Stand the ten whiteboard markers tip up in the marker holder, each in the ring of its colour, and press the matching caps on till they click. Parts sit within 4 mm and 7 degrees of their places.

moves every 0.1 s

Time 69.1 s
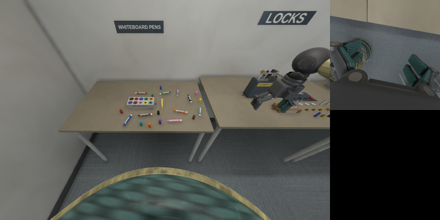C547 R632599350500600500599500486112e683537242

R499499500
R499493500
R499484500
R499475500
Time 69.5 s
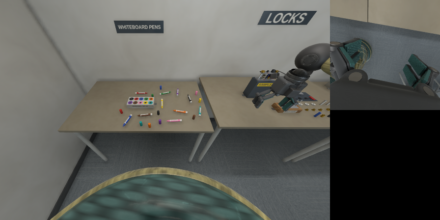C547 R632596350500600500599500486112e683536241

R499468500
R499474500
hold
hold
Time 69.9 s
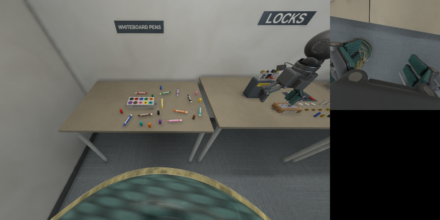C547 R632586350500600500599500486112e682532241

hold
hold
R498499499
hold
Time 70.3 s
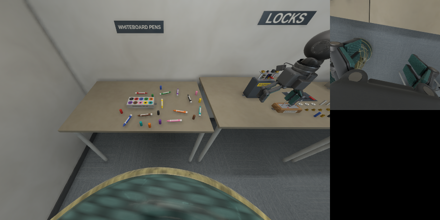C547 R632586350500600500599500486112e682532241

R498499500
hold
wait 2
B505500502
B516500509
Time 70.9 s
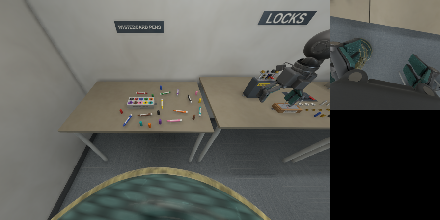C547 R631586350500600500599500486112e682532242

B531500517
B544501524
R499502505 B552501528
B555501529
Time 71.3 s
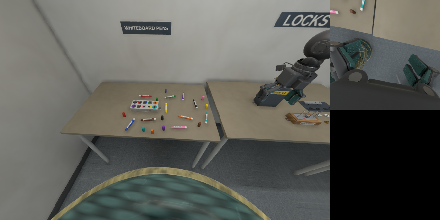C547 R631586350500600500599500486112e682532240

B554501528
B548501526
B536501520
B522500512
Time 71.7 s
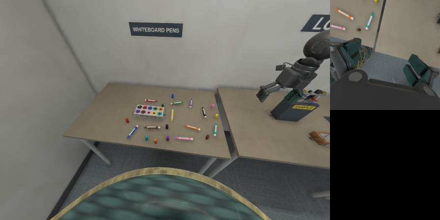C547 R631587350500600500599500486112e681532240

R499497495
hold
hold
hold
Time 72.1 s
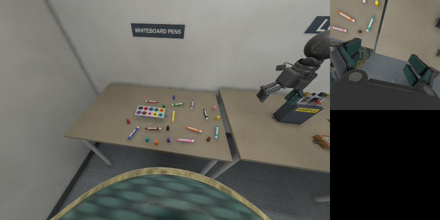C547 R632586350500600500599500486112e682532241

hold
hold
hold
hold
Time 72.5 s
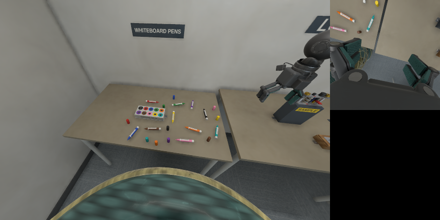C547 R632586350500600500599500486112e682532241

hold
hold
R499500500
R499504500e500505500
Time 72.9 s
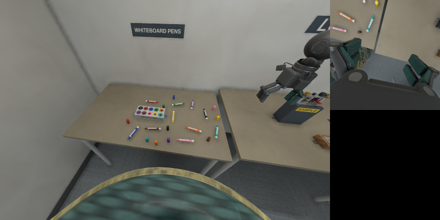C547 R631586350500600500599500486112e682532241

R499510500e500511500
R500515500e500516500
R500519500e500519500
R499524500e500522500
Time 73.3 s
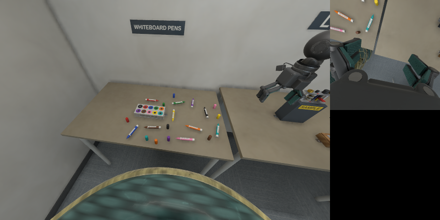C547 R632586350500600500599500486112e682532241

R499527500e501524500
R499523500e501522500
R499520499e500520500
R499518499e500519499
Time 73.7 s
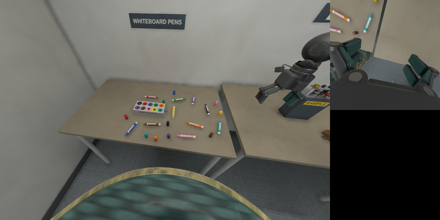C547 R631588350500600500599500486112e682533241

R499517500e500519500
R500519500e500519500
R500519500e500519500
R499518500e500519500
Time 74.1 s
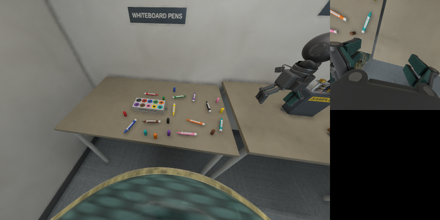C547 R632588350500600500599500486112e682533241

R499517500e500519500
R499519500e500519500
R500519500e500519500
R499519500e500519500
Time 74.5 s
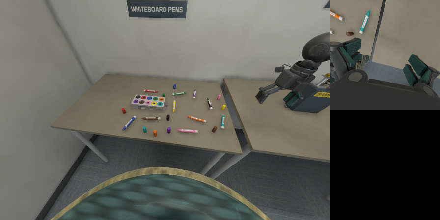C547 R632588350500600500599500486112e682533241

R499518500e500519500
R499518500e500519500
R500518500e500519500
R500519500e500519500
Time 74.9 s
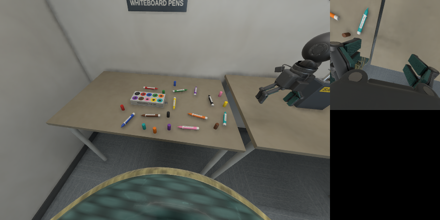C547 R632588350500600500599500486112e682533241

R499518500e500518500
R499516500e500518500
R499513500e499517500
R499509500e499513499
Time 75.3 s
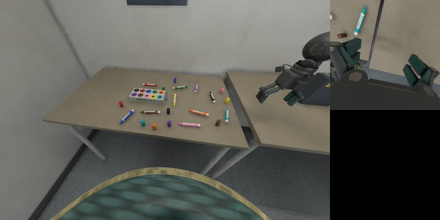C547 R632587350500600500599500486112e682532241

hold
hold
hold
hold
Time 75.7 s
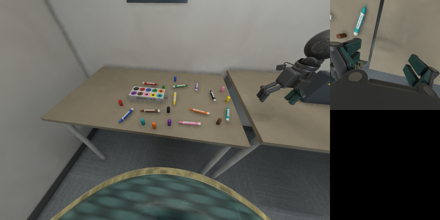C547 R631586350500600500599500486112e682532241

hold
R493492500500500500460
R483485500500499500460
R464484501501497499460
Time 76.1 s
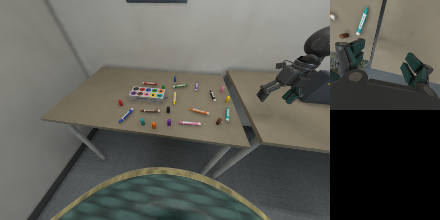C547 R628583350500600500599500487089e680529242

R448489503501493499460e486473520
R438496503502486499468e483472527
R435503503503480498500e481473530
R436507503504474497500e480475532
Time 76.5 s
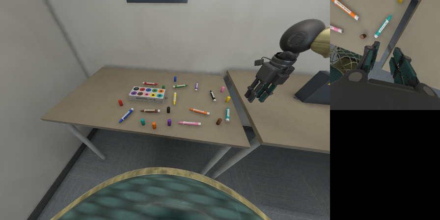C547 R604581351503600503600497505038e673516252

R437509503504470497500e479477533
R439509503504469496500e477478535
R439509502504468495500e473479538
R439509503503468495500e470479539
